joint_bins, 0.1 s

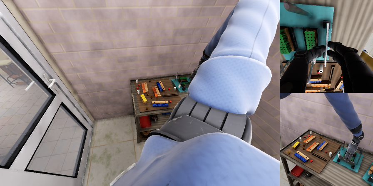R joints -12 121 -67 85 -8 41 -46, 249 -1024 98, 1 12 -99, -80 59 6, 1, tips 0 -12 176, 15 11 178, -15 11 178. Torso joints 717. Base. Head -46 44. Camera 109 -71 735, 49 -51 -71, -72 -69 0

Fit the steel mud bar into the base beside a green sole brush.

124 128 132 129 125 124 128 0 128 128 128 128 128 128 128 128 128 128 128 128 128 128 128
